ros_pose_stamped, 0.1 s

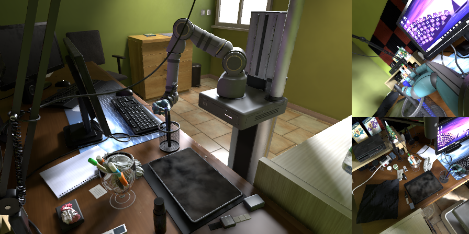R 423 5 149, 13 99 8, 99 -13 3, 9, tips 13 28 104, 18 49 105, 4 50 105. Camera 799 670 519, -48 -75 -46, -84 54 0
pose: {position: {x: 0.4227, y: 0.0048, z: 0.1489}, orientation: {x: -0.503, y: -0.452, z: -0.560, w: 0.478}}
gripper: {position: 0.0092}
thumb: {thumb_x: 0.0126, thumb_y: 0.0279, thumb_z: 0.1040}
index: {index_x: 0.0180, index_y: 0.0493, index_z: 0.1048}
middle: {middle_x: 0.0035, middle_y: 0.0500, middle_z: 0.1047}

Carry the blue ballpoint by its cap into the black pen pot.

pose: {position: {x: 0.4234, y: 0.0044, z: 0.1477}, orientation: {x: -0.503, y: -0.452, z: -0.560, w: 0.478}}
gripper: {position: 0.0058}
thumb: {thumb_x: 0.0126, thumb_y: 0.0289, thumb_z: 0.1040}
index: {index_x: 0.0180, index_y: 0.0483, index_z: 0.1048}
middle: {middle_x: 0.0036, middle_y: 0.0484, middle_z: 0.1041}
